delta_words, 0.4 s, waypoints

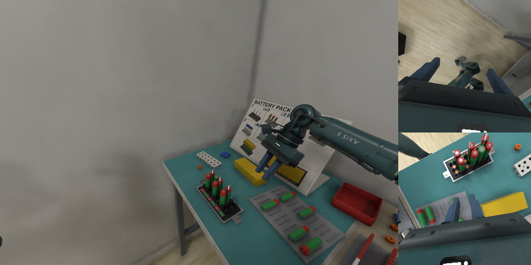R 208 326 393, -44 90 -5, -28 -8 96, 24. L -428 306 129, 0 100 0, 69 0 72, 110. Base. Head 14 25. Camera 446, 0 42 91, 100 0 0

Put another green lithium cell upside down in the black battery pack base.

R right 57 down 46 near 12 tipaway 6 ccw 5 tipright 26 B500500500
